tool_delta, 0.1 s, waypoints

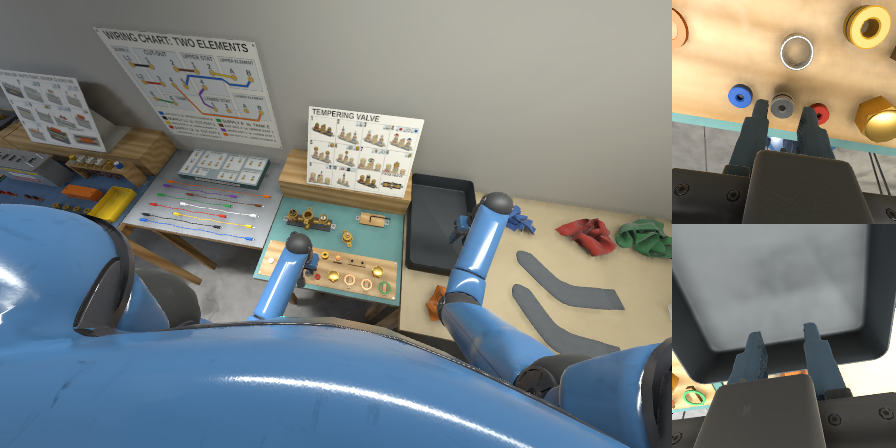R 448 740 357, 0 100 0, 98 0 -19, 36. L -110 835 279, 0 100 1, 98 0 -18, 29. Base. Head 11 60. Camera 882, 0 87 50, 100 0 0

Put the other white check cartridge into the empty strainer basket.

R501500501500500500500 L497500502500499501500 B500500500 E500500
